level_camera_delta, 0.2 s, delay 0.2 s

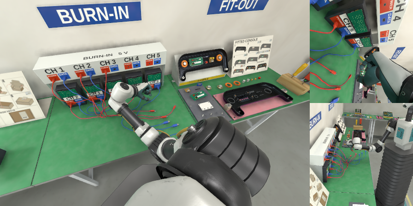R -25 546 511, 63 77 2, 10 -10 99, 11, tips 15 29 124, 15 66 125, 6 43 74, -10 40 66, -21 39 60. Base. Head -49 49. Camera 688, 1 76 65, 100 -1 0

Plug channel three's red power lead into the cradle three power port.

R499500500500500500499t499500500i500499500m500500500l500500499 B480470481
